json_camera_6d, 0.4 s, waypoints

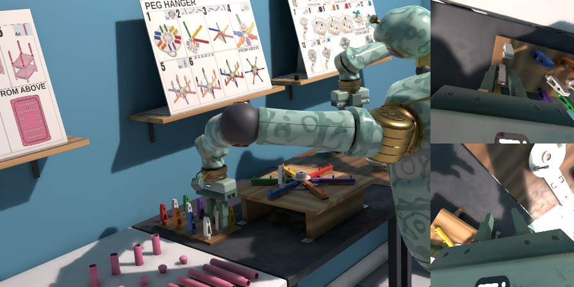R 434 -53 1783, 9 96 26, 97 -14 21, 40. L 9 208 1501, 9 97 24, -71 -11 70, 28. Base. Camera 610, -9 -97 -24
{"right": {"position": [0.434, -0.053, 1.783], "rotation": [-0.240, -0.229, 0.943, 0.967, -0.142, 0.211], "gripper": 0.040}, "left": {"position": [0.009, 0.208, 1.501], "rotation": [-0.703, 0.227, -0.674, -0.706, -0.109, 0.700], "gripper": 0.028}, "base": [0.000, 0.000, 0.000]}

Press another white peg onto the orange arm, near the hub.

{"right": {"position": [0.434, -0.053, 1.783], "rotation": [-0.240, -0.229, 0.944, 0.967, -0.142, 0.211], "gripper": 0.040}, "left": {"position": [0.010, 0.217, 1.504], "rotation": [-0.704, 0.217, -0.676, -0.706, -0.112, 0.699], "gripper": 0.028}, "base": [0.000, 0.000, 0.000]}
